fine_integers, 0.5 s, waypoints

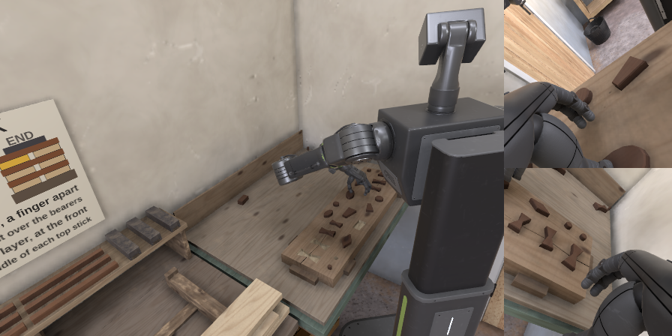R 369 -213 154, 4 2 -100, 86 50 5, 50, tips 13 8 104, 20 70 105, 5 71 106, -9 34 56, -18 33 50. L 374 67 82, -2 -4 -100, 53 85 -5, 45, tips 13 -13 104, 20 -70 105, 6 -70 106, -8 -34 55, -18 -33 50. Base. Camera -684 523 837, 88 -2 -47, -8 -99 -11
36936,-21254,15416,15544,27003,632,5040,1298,770,10415,1999,7039,10522,497,7101,10554,-865,3402,5571,-1832,3267,5031,37429,6661,8183,-8589,-30130,747,4511,1313,-1253,10408,1964,-7011,10541,558,-7036,10553,-815,-3401,5536,-1827,-3258,4999,0,0,0

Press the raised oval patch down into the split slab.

37069,-21211,15401,15551,27014,609,5044,1274,820,10463,1997,7056,10522,494,7114,10555,-866,3403,5580,-1809,3270,5037,37120,6489,6874,-8550,-30004,1124,5516,1291,-253,10520,1961,-7030,10541,563,-7055,10556,-821,-3425,5536,-1785,-3271,4948,5,2,-1
